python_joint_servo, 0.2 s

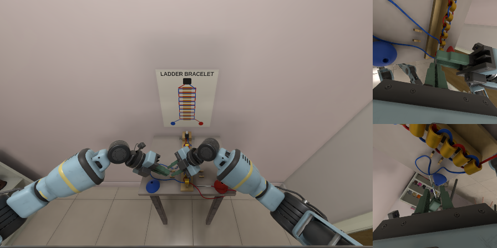R joints 52 15 -51 97 65 -71 99, 429 63 104, 0 70 -71, -70 -51 -50, 25. L joints 56 45 -58 110 87 -59 47, 411 88 118, 0 -71 -70, -1 -70 71, 3. Torso joints 488. Base. Head 0 40. Camera 137 0 621, 77 0 -64, 0 -100 0
right.servo_j([0.906, 0.266, -0.896, 1.693, 1.128, -1.237, 1.735])
right.gripper.move(0.025)
left.servo_j([0.983, 0.788, -1.009, 1.922, 1.521, -1.037, 0.818])
left.gripper.move(0.003)
torso.move(0.488)
base.move(0.000, 0.000, 0.000)
head.move(0.000, 0.699)

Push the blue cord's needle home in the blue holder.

right.servo_j([0.905, 0.266, -0.895, 1.694, 1.121, -1.235, 1.743])
right.gripper.move(0.000)
left.gripper.move(0.000)
